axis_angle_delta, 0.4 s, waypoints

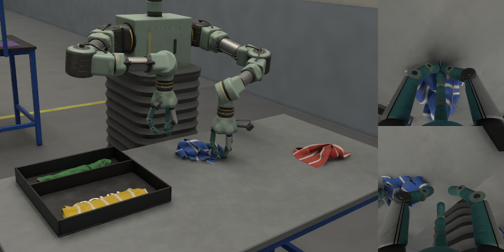R 390 -180 100, 0 0 -100, -98 -19 0, 34, tips 0 -25 147, 22 12 147, -22 12 146. L 518 -9 16, -1 0 -100, 97 -25 0, 3, tips 0 9 146, 9 -6 147, -7 -5 147. Base. Camera 1636 -984 655, -76 56 -34, 58 81 4

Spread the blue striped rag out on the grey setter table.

right position: 0.0 0.0 0.0; rotation: -0.38 0.20 0.90 0.6; gripper: 3.4; thumb: 0.0 0.0 0.0; index: 0.0 0.0 0.0; middle: 0.0 0.0 0.0
left position: 0.0 0.1 -0.4; rotation: 0.63 0.73 -0.27 0.2; gripper: 3.0; thumb: 0.0 -2.6 -1.7; index: -3.0 1.8 -2.6; middle: 3.1 1.8 -2.7
base: 0.0 0.0 0.0
